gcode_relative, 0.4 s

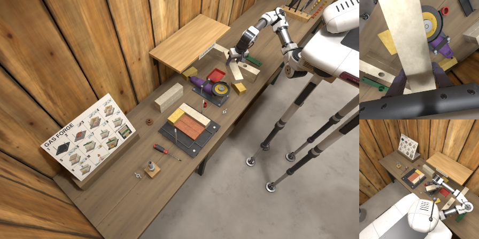R 574 188 284, 24 1 -97, 50 86 13, 56. Base. Camera 102 1169 1252, 37 -38 -85, -73 -68 -1

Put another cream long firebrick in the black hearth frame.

G91 G1 X0.0 Y0.0 Z0.0 A0.0 B0.0 C0.0 S42.8
M100 (base) -8.0 63.5 -3.6
